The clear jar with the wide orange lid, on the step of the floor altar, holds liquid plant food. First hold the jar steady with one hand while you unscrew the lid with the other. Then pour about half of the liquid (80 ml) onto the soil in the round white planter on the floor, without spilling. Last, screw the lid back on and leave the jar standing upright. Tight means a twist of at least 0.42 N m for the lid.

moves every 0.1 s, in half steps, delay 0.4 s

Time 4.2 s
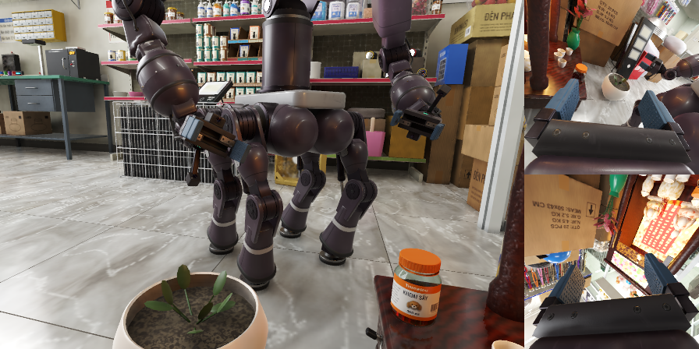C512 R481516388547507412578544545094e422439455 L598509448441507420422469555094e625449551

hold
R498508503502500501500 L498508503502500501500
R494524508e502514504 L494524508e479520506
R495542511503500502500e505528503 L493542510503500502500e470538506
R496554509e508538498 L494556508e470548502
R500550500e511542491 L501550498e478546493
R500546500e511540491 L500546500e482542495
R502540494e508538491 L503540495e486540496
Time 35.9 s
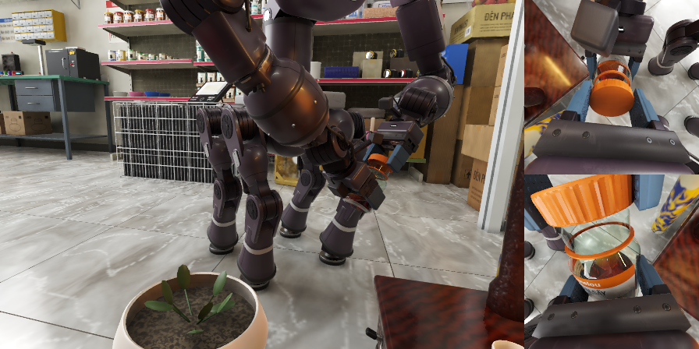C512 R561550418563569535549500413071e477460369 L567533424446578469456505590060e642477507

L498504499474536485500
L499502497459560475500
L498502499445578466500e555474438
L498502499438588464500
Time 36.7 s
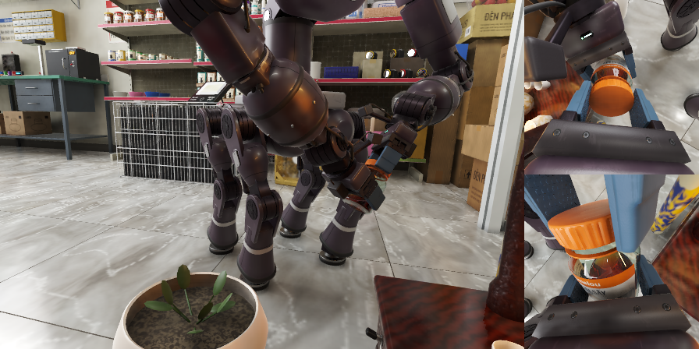C512 R561550418563570535549499413071e476460369 L565535423446579470514544589060e652472493

L498502496438592464500
L497502498437592465500e517464423
L498502499437592465500
L497500498438590464500
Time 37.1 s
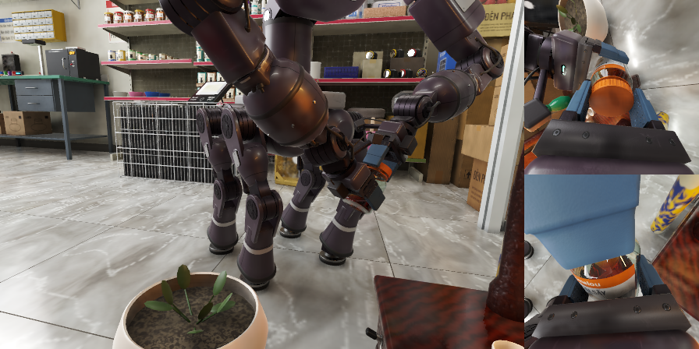C512 R561550418563570535549499413071e476460369 L566535423447579470571561535060e660465477

L497502498438590464500e500466423
L497502498438592464500
L497502498437592465500
L496502499438592464500e485466425
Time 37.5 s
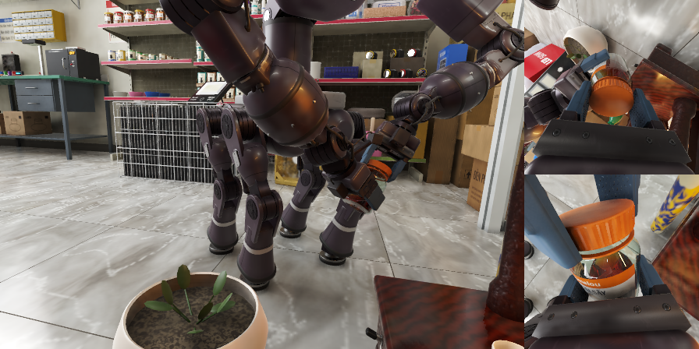C512 R560550418563570535549500413071e476460369 L566535423447579470582539458060e663457462

L496502499438590464500
L494502498439590465500e474464420
L496502499441588466500
L496502499449576471500
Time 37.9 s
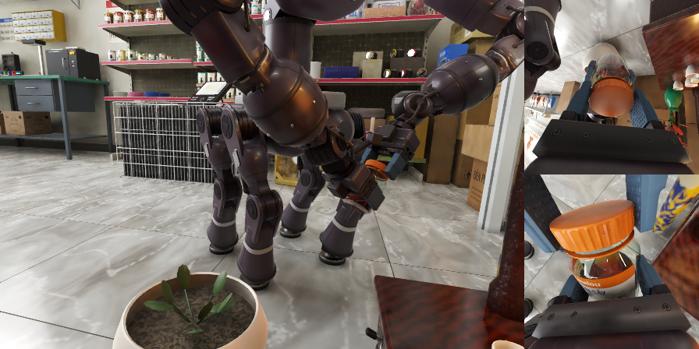C512 R560550418563570535549500413071e476460369 L566536423447579469540491409060e662450447

L496502499461558476500
L496502499471544483500e473480458
L496502499477536487500
L496502499481528490500
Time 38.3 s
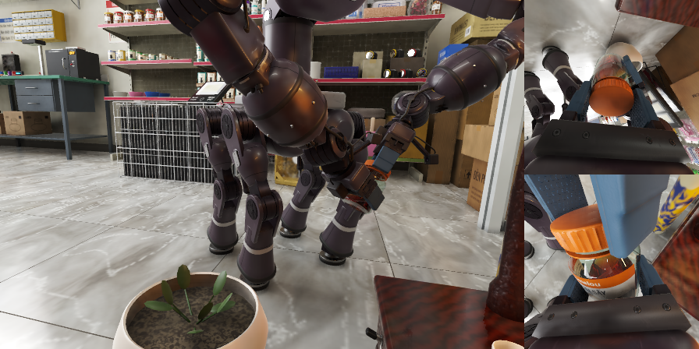C512 R560550418563569535549500413071e476460369 L566536423446579469477451416060e657443433

L494502501483524489500e489496488
L494502501485524490500
L494502501485524490500e493500496
L496502499484524492500
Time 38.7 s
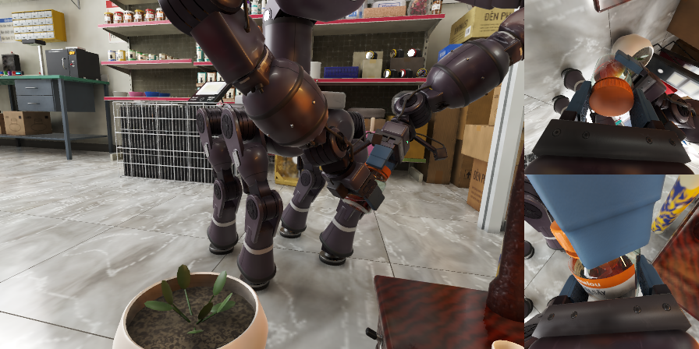C512 R560550418563569535549500413071e476460369 L566536423446579469451441435060e653439426

L497502501484522492500e499504502
L497502501488518492500e499504502
L496502502492514494500
L494502501492512494500e496502499
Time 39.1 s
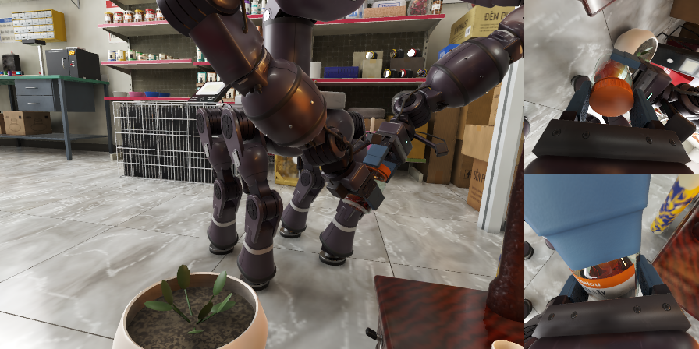C512 R560550418563569534549499413071e475461370 L566536423446579469439439450060e652439425

L494502501492512494500
L496502502493510496500
L496502502493510496500e497504498
R500500500500500500500 L500500500502498501500e500500500
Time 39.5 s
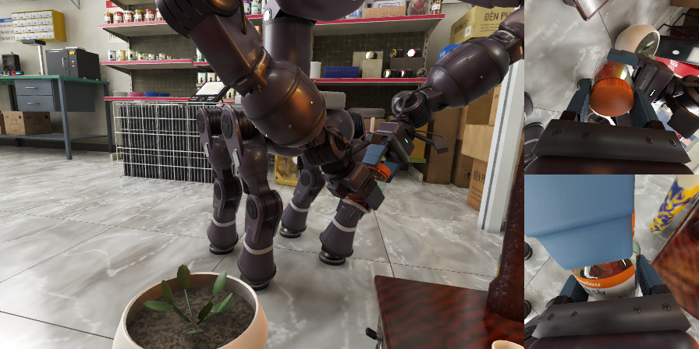C512 R560550418564569534548498412071e475461370 L566536423446579469433438458060e653439426

Le498498499
hold
hold
hold
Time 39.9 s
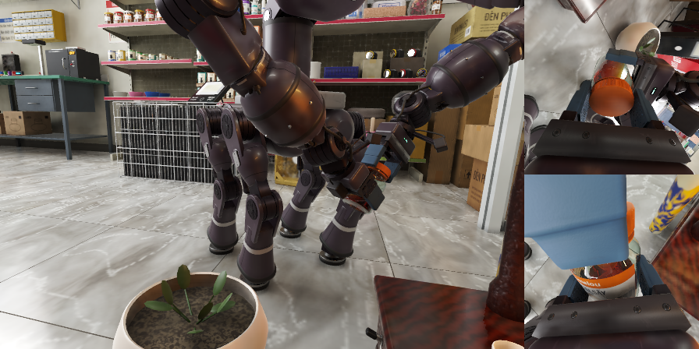C512 R560550419564569534548499412071e475461370 L566536423446579469431438462060e653439426

R500500500498502499512
hold
hold
hold
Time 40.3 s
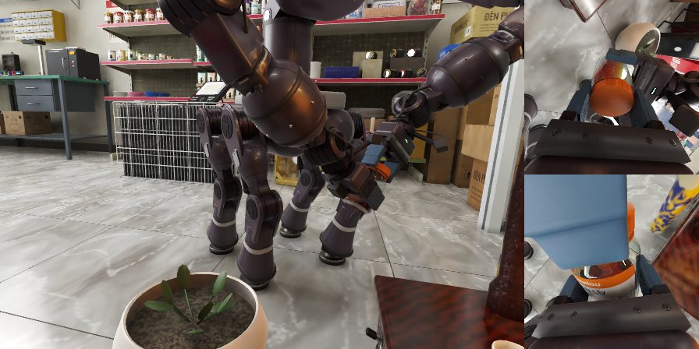C512 R560550418563569535549499413071e476461370 L566536423446579469431438461060e653439426

hold
hold
L500498500508488506500
L500498500526462515500
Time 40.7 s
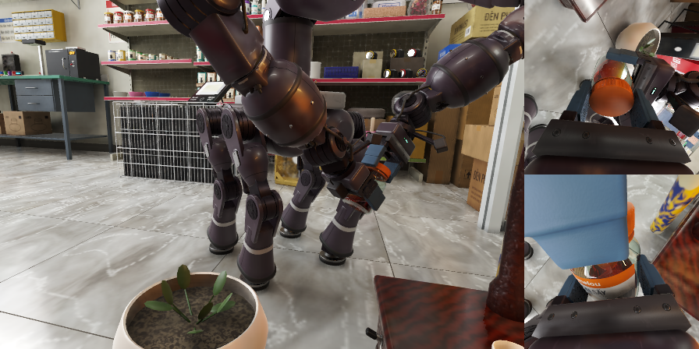C512 R560550418564569534549499413083e475461370 L566536423447579469432438461060e653439426

L500500500539440524500
L502500501544432527500
L502500501544432527500
L500498500544432527500e521526555
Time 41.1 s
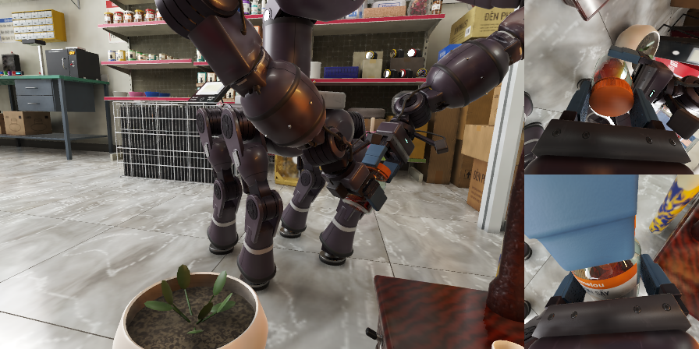C512 R560550418564569534548498412083e475461371 L566536423447579470440439447060e654441429

L500498500544432527500
R500500500 L503500499544432527500
L502500501543432529500
L501500498543432529500
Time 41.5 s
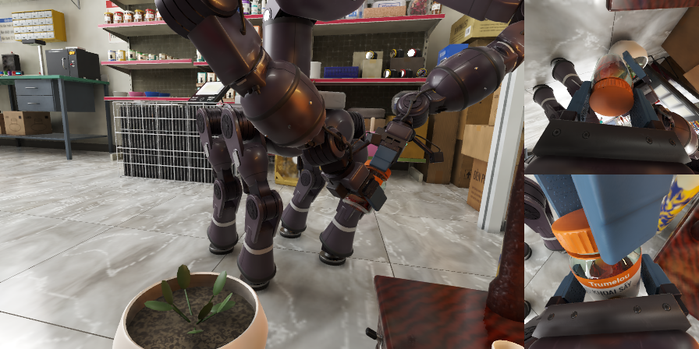C512 R560550418564569533548498412083e475461371 L566536423447579469487457411060e660447441

R500498500498500503500 L500498500537446524500e507520540
R502494501494500508500 L502500501520472513500
R504492501491500518500 L500500500505492503500
R504486501485500526500
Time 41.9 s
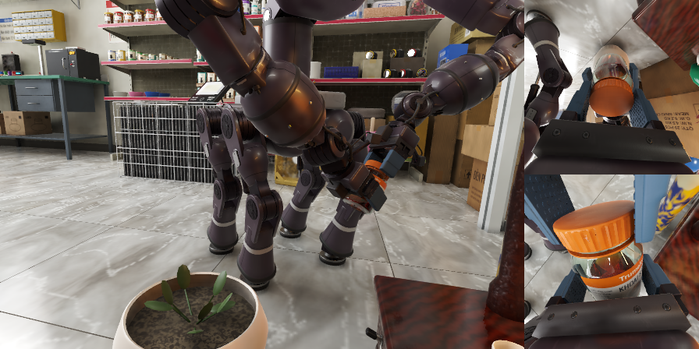C512 R560550418564569533548498412083e475461371 L566536423447579469539490408060e663453454

R504484501483500532500
R503482502481500536500
R503484502482500531500 L500498500
R501488503486500524500
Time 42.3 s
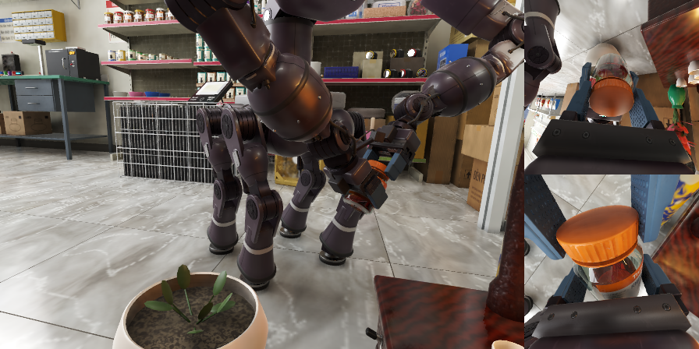C512 R561549418558576530548498412083e478459368 L566536423447579469551501414060e663454456

R501492503492500516500
R503494499494500508500
hold
hold
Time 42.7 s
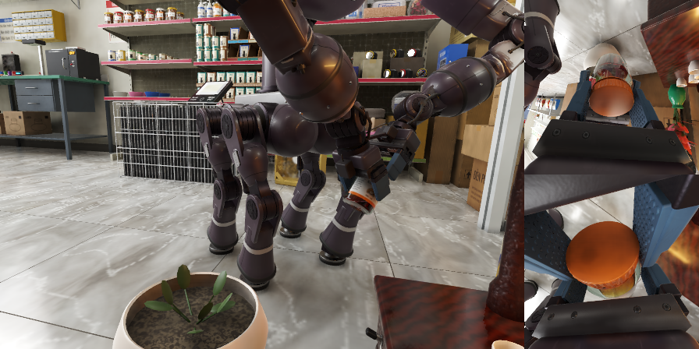C512 R561546419537591518548498412083e494454360 L566536423447579469551500414060e663454456

R500500500502500501471
hold
R500500500500500500500
hold
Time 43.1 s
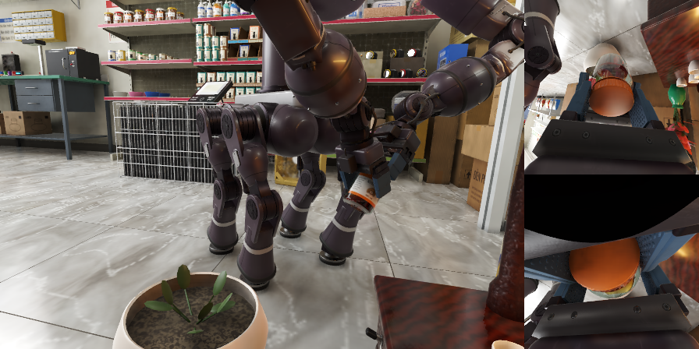C512 R562545419534593516548498412083e496454360 L566536423447579469551500414060e663454456

hold
hold
hold
hold
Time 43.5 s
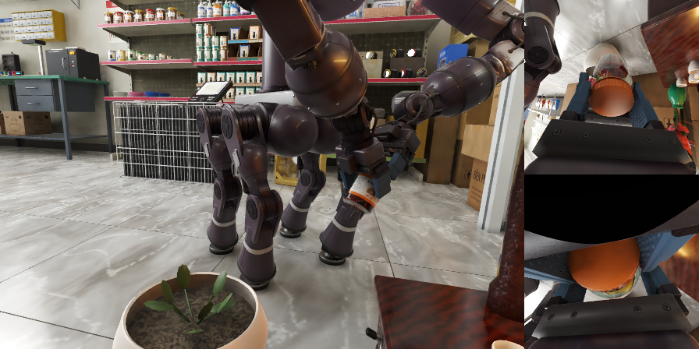C512 R562545419534593517548498412079e496454360 L566536423447579469551500414060e663454456

L501500498498500499519
hold
hold
hold
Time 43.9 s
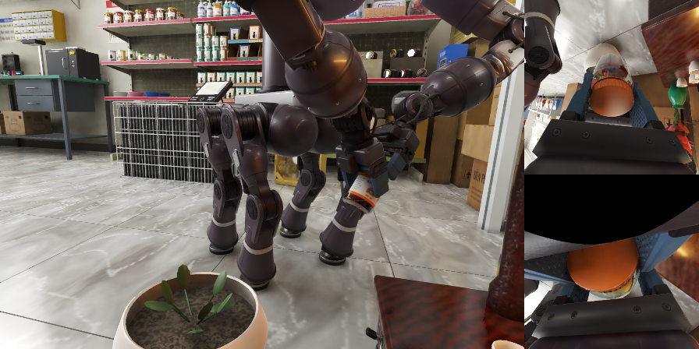C512 R562545419534593516548498412071e496454360 L566536423447579469550501414060e663454456

hold
hold
L499500502
hold
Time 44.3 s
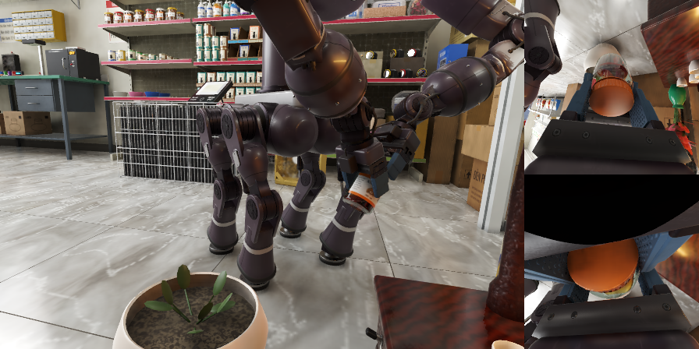C512 R562545419534593516548498412071e496454360 L566536423447579469550500414064e663454456

hold
R500500500
hold
hold
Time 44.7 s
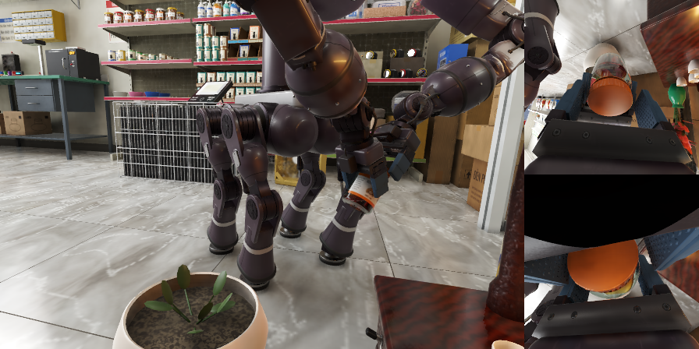C512 R562545419534593517548498412071e496454360 L566536423447579469550500414079e663454456

hold
L507490504
R501500498 L513478509
R502502489502504497500 L526462515
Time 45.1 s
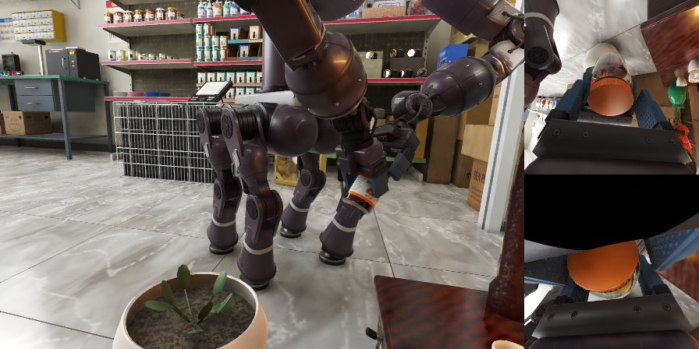C512 R562545419534593517548498412071e496454360 L566536423447579469550500414079e663454456

R504506476504510491500 L536448521
R505514453508522484500 L542438523
R509520432510530478500e432508515 L539440524
R510524413510538471500e418516530 L531456518
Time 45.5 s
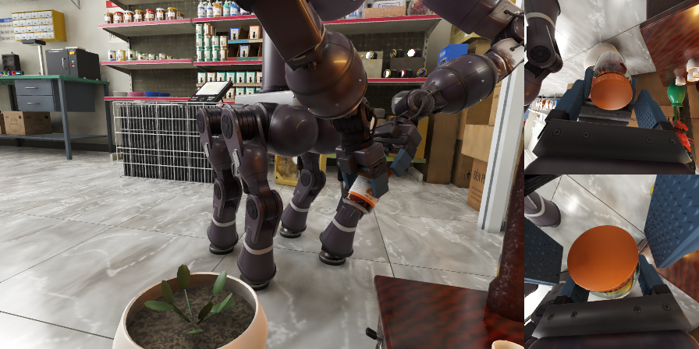C512 R562545418535592517547498412071e496454360 L569531425447579469551500414079e667451457

R512526405510542466500e409530550 L518472512
R511528400509542465500 L508486506
R511528397504542464500
R508524400502542465500
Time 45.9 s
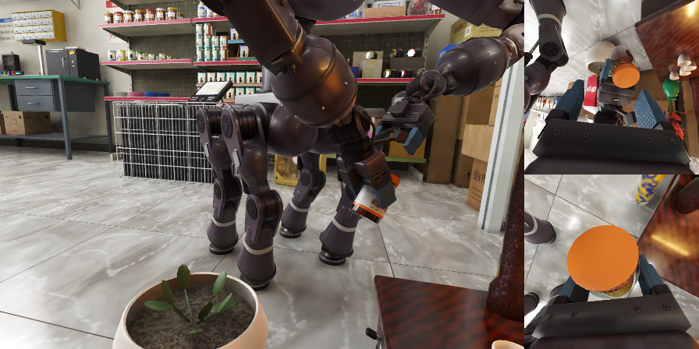C512 R563548408548586515532498405071e487455361 L576521429447579469551500414079e674444461

R505524405500540467500
R506526408498538470500
R506532411495538471500
R502544427495532475500
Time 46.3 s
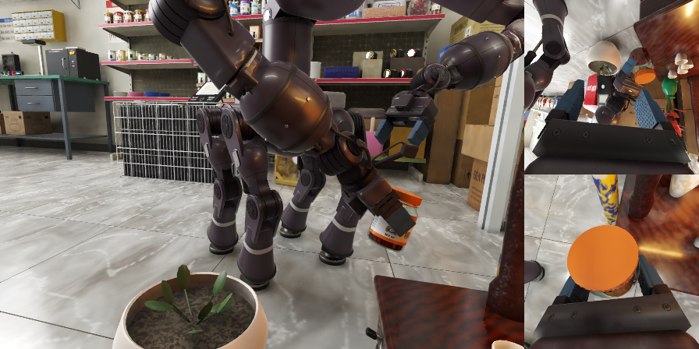C512 R566554387570571502503499400071e471463374 L578518430447579469551500414079e677440463

R497560457497520486500
R498562482499510494500
R501556496
R503542499
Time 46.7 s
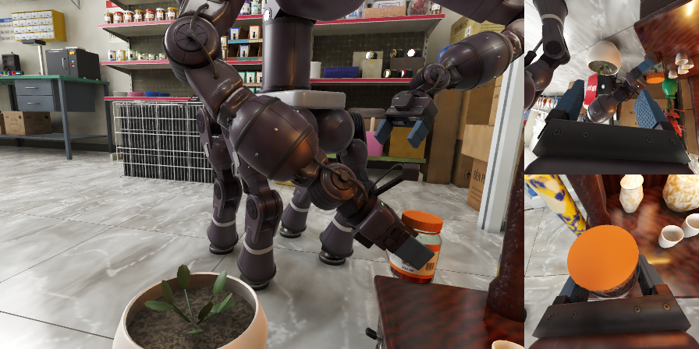C512 R567562367582553479475500403071e471479403 L578518430447579469550500414079e677440463

R502526501
R502514501
R500508500
hold
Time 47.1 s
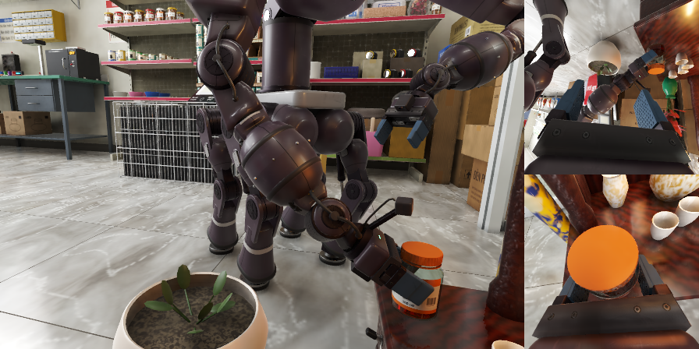C512 R566572364583550475471501404071e481483408 L578518430447579469550500414079e677440463

hold
R500502500500500500500
hold
hold
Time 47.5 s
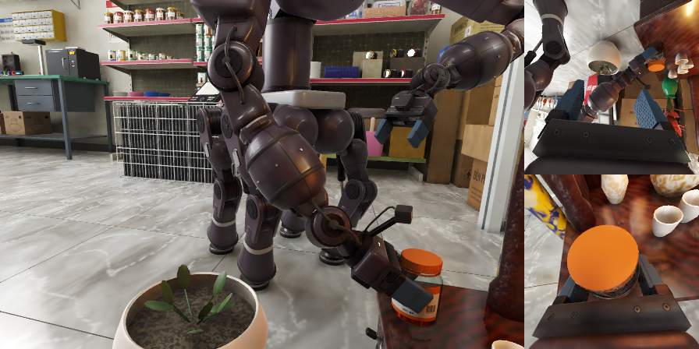C512 R567575364583550475471500404071e486483409 L578518430447579469551500414079e677440463

hold
R500500500
hold
hold
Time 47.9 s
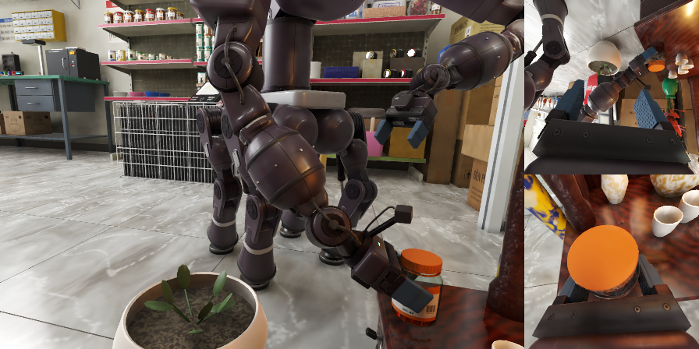C512 R567575364583550475471500404071e486483409 L578518430447579469551500414079e677440463

hold
R500500500500500500523
hold
hold
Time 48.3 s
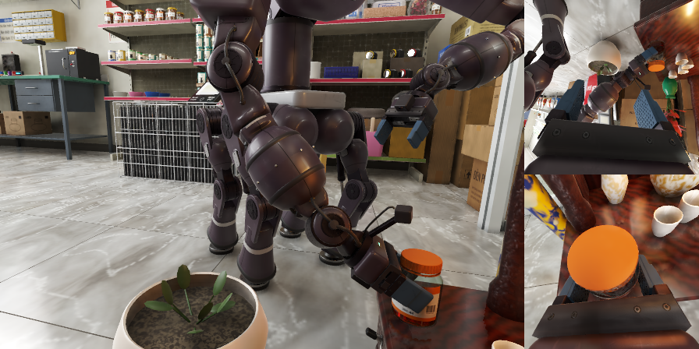C512 R567575364583550475471500404071e486483409 L578518430447579469551500414079e677440463

hold
hold
hold
hold
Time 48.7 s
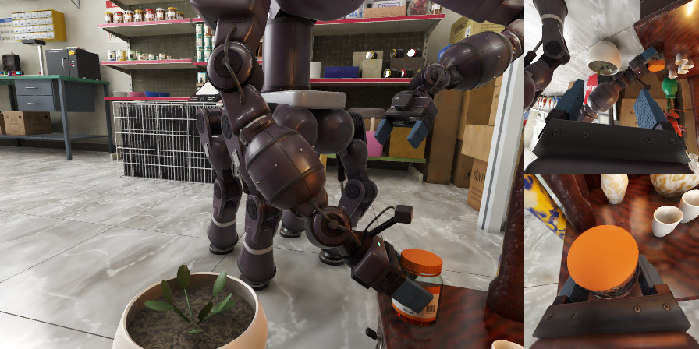C512 R567575364583550475471500404071e486483409 L578518430447579469551500414079e677440463

R494500501
R487498506
R471488512
R455474514502500501500
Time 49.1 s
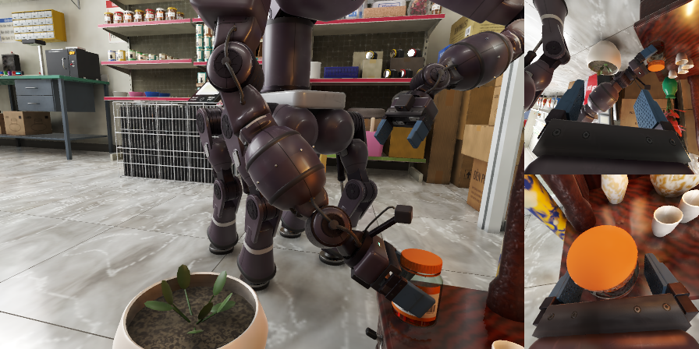C512 R567575364583550475471500404094e486483409 L578518430447579469551500414079e677440463

R445458514504500508500
R448442514506500516500
R455434514506500523500
R461434512508500527500
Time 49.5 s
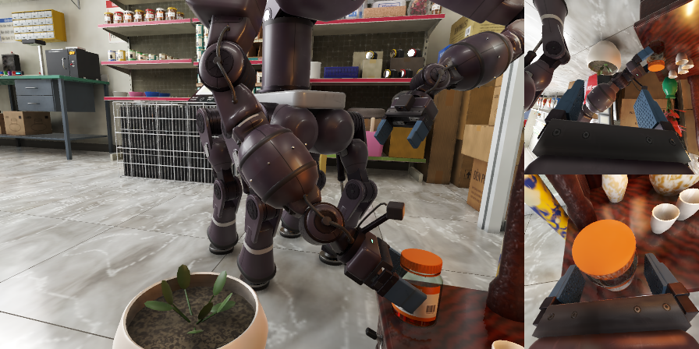C512 R561572366582551475471500404094e477482410 L578518430447579469550500414079e677440463

R469446511508500524500
R477462506507498519500
R488480504505498511500
R497492498
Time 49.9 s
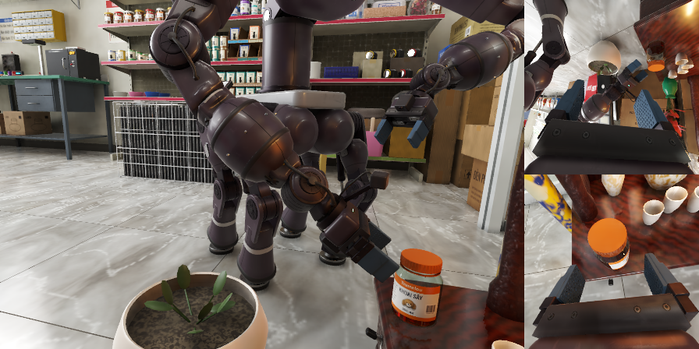C512 R551559369574564477470500404094e456472399 L578518430447579469551500414079e677440463

R500500500
hold
hold
hold
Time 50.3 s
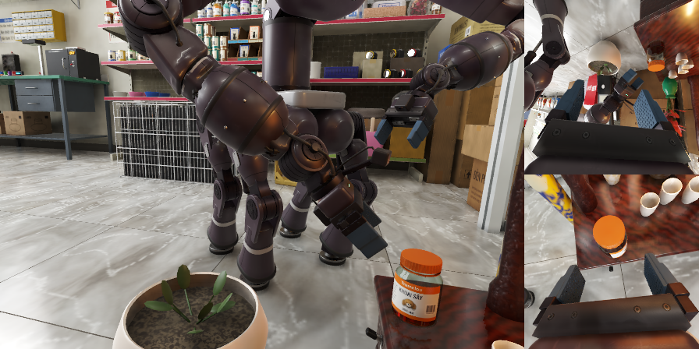C512 R548554370568571480471501404094e452465390 L578518430447579469550500414079e677440463

hold
hold
hold
hold
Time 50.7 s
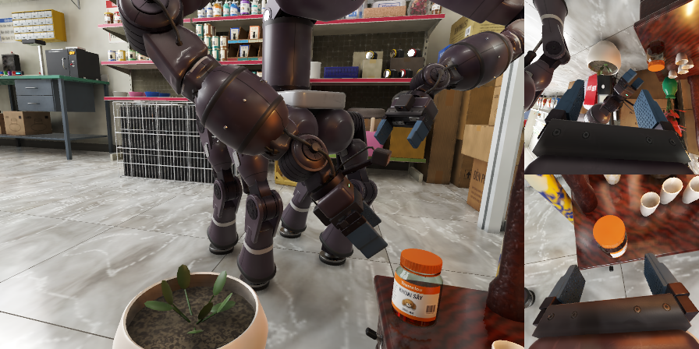C512 R548554370568571480471501404094e452465390 L578518430447579469551500414079e677440463

hold
hold
hold
hold
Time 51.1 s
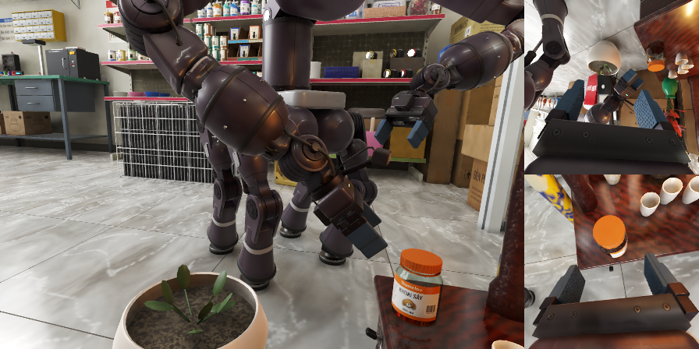C512 R548554370568571480471501404094e452465390 L578518430447579469551500414079e677440463

hold
hold
hold
hold
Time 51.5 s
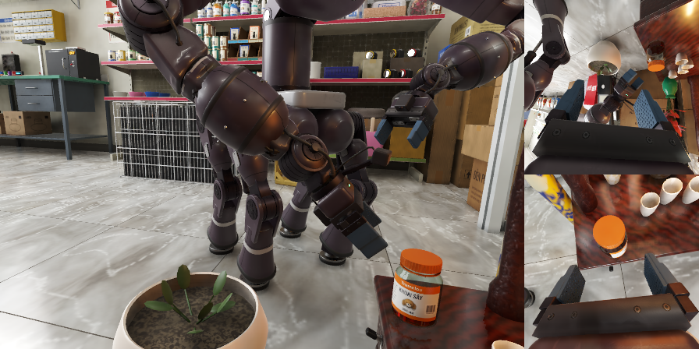C512 R548554370568571480471501404094e452465390 L578518430447579469551500414079e677440463

hold
hold
hold
hold
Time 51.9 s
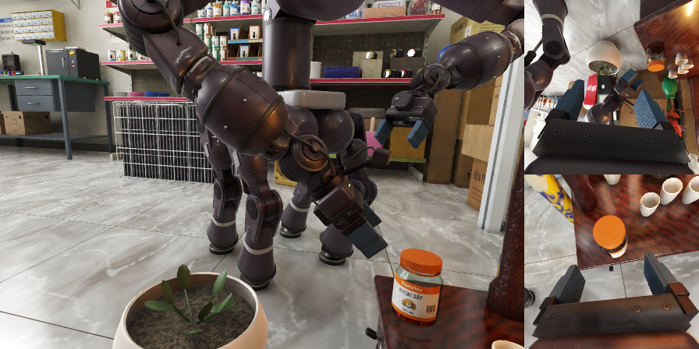C512 R548554370568571480471501404094e452465390 L578518430447579469551500414079e677440463

done
